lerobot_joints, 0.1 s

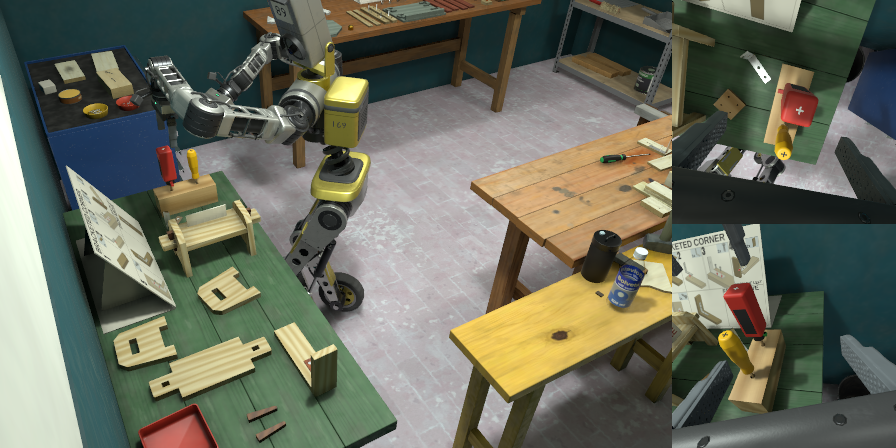R joints 86 33 -92 125 34 -40 59, 416 85 1048, 47 78 -42, 86 -51 1, 110. L joints 133 54 -116 105 110 -93 90, 422 272 1103, 6 6 -100, 70 -71 0, 110. Torso joints 410. Base. Camera -445 1628 1988, 19 -76 -63, -97 -25 1
{"right_j1.pos": 86.3, "right_j2.pos": 32.5, "right_j3.pos": -92.0, "right_j4.pos": 124.9, "right_j5.pos": 33.9, "right_j6.pos": -39.8, "right_j7.pos": 58.8, "right_grip.pos": 100, "left_j1.pos": 132.7, "left_j2.pos": 54.0, "left_j3.pos": -116.4, "left_j4.pos": 104.6, "left_j5.pos": 110.5, "left_j6.pos": -93.3, "left_j7.pos": 89.9, "left_grip.pos": 100, "t1.pos": 409.8, "forward.pos": 0.0, "left.pos": 0.0, "turn_left.pos": 0.0}

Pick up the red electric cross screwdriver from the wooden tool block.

{"right_j1.pos": 86.3, "right_j2.pos": 32.3, "right_j3.pos": -92.0, "right_j4.pos": 124.9, "right_j5.pos": 33.9, "right_j6.pos": -39.8, "right_j7.pos": 58.7, "right_grip.pos": 100, "left_j1.pos": 132.9, "left_j2.pos": 54.5, "left_j3.pos": -116.3, "left_j4.pos": 105.1, "left_j5.pos": 110.3, "left_j6.pos": -93.4, "left_j7.pos": 90.0, "left_grip.pos": 100, "t1.pos": 409.9, "forward.pos": 10.1, "left.pos": 0.2, "turn_left.pos": -1.6}
